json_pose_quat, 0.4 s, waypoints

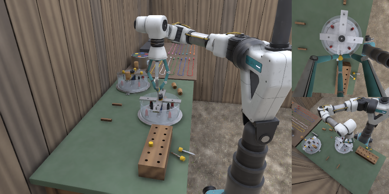R 412 -202 195, -1 1 -100, -78 62 2, 12, tips 0 -12 198, 11 7 199, -11 6 199. Base. Camera 489 738 625, -2 -89 -45, -100 3 -2
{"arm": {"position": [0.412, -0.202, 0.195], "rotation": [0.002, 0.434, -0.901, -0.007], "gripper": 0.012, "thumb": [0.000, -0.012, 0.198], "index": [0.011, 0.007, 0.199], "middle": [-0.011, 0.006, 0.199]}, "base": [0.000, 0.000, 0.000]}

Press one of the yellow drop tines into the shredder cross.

{"arm": {"position": [0.412, -0.201, 0.175], "rotation": [0.007, 0.434, -0.901, -0.008], "gripper": 0.000, "thumb": [0.000, -0.001, 0.195], "index": [-0.004, -0.002, 0.193], "middle": [0.005, -0.003, 0.192]}}
